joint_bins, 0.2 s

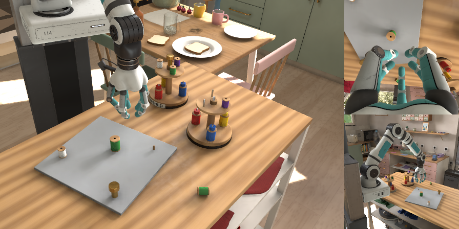R joints -8 34 102 1 44 -57, 595 80 160, 0 1 -100, 43 90 1, 36, tips 0 -26 146, 25 -8 146, 15 21 147, -15 21 146, -24 -8 146. Torso joints 724. Base. Camera 1370 -234 754, -69 41 -59, 48 88 5

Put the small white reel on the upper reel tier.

145 124 140 128 121 111 59 128 128 128 128 128 128 128 128 128 128 128 128 128 128 128 128 128 128 128
